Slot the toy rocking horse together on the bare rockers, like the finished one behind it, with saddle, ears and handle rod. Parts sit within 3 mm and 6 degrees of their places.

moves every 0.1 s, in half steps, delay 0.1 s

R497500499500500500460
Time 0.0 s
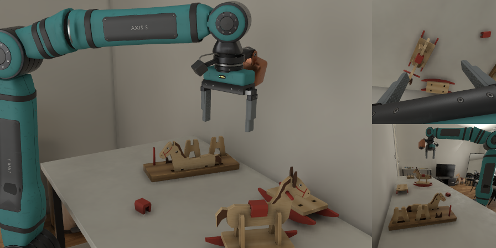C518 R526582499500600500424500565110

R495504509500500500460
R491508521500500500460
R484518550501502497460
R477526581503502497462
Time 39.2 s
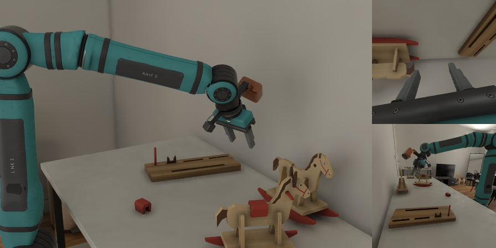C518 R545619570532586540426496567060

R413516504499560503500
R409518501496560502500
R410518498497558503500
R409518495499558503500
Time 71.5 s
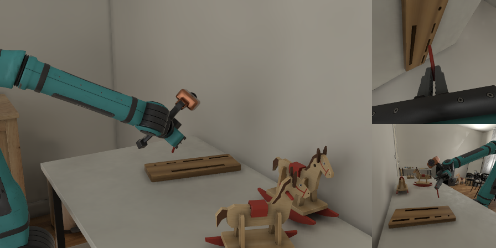C518 R497628603531554578434452559007

R556496446527542539500
R556496446527542539500
R556494446527542539500
R557494446527542539500
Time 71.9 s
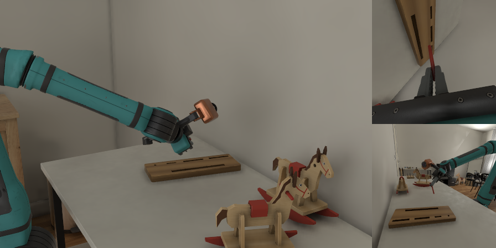C518 R506627595538550578463431562007

R557494446525540539500
R557494444527540539500
R557494444525540539500
R557496444527542539500
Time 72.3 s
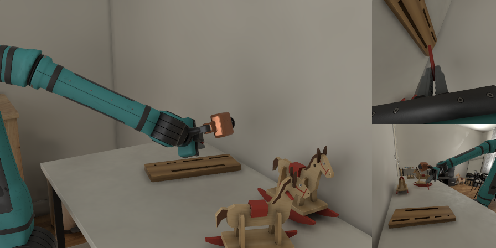C518 R516626585545547576495416555007

R557494444525542539500
R557494444527542539500
R556494442528542540500
R556494442527542539500
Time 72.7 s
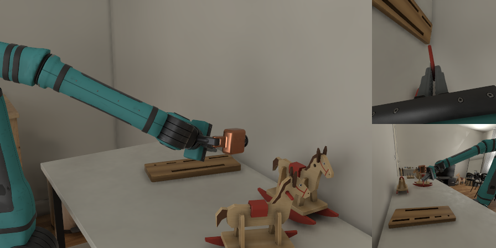C518 R526625576552547572527412538007

R556494442525542539500
R555494445525542539500
R555494445525540539500
R555494445527540539500
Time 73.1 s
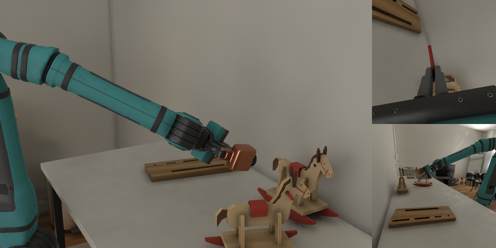C518 R534624568557548567551416518007

R554496443527542539500
R554496443528542540500
R552494443528542540500
R553494445528542540500
